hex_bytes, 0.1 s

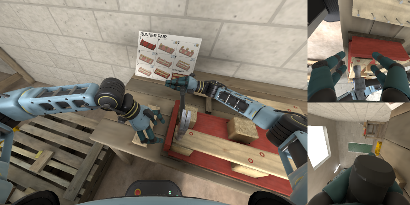R 85 380 453, -97 -6 21, -4 99 11, 0, tips 19 21 128, 19 31 141, -19 10 140, -19 -14 140. L 13 392 183, 56 82 -8, 14 0 99, 60, tips 18 38 131, 19 -38 131, -19 -38 131, -19 38 131. Base. Head 0 50. Camera 515, 0 77 63, 100 0 0

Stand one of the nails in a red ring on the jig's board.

7E87387DA7BD8058D4FFF8008008008008008008008008008008008007FE7F47FD80080080076B800800800800800800800800800800800800800800800800800
